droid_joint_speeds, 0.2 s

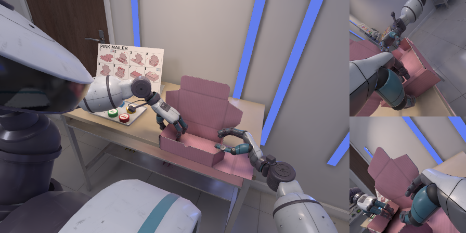R joints 46 52 -22 103 133 -33 -6, 707 -199 886, -3 98 -21, 97 8 21, 46, tips 22 25 153, 30 91 155, 6 92 155. L joints 95 42 -66 105 87 -59 -42, 712 26 845, 22 -8 -97, 3 100 -8, 49, tips 21 -24 153, 30 -93 154, 6 -94 154. Torso joints 358. Base. Camera 43 -249 1445, 76 30 -58, 39 -92 4

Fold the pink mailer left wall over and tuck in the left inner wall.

[0.00, 0.00, 0.00, 0.00, 0.00, 0.00, 0.00, 0.59, 0.000, 0.000, 0.000, 0.000, 0.000, 0.000, 0.000, 0.000, 0.000, 0.09, -0.05, -0.09, 0.00, -0.15, -0.16, 0.14, 0.64, 0.001, -0.016, -0.004, 0.001, 0.017, -0.001, 0.000, 0.020, 0.000, 0.000, 0.000, 0.000, 0.00]
